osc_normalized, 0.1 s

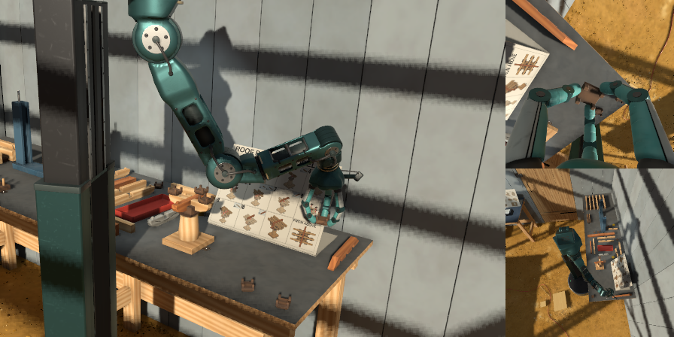R 512 138 191, 1 0 -100, -26 -97 0, 35, tips 0 -25 152, 24 14 153, -23 13 153. Base. Camera 368 -1123 696, -5 96 -29, 100 7 7

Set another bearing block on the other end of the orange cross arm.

[0.000, -0.005, 0.075, 0.000, 0.000, 0.000, 0.72, 0.000, 0.000, 0.000, 0.000, 0.000, 0.000, 0.000, 0.000, 0.000, 0.000, 0.000, 0.000]
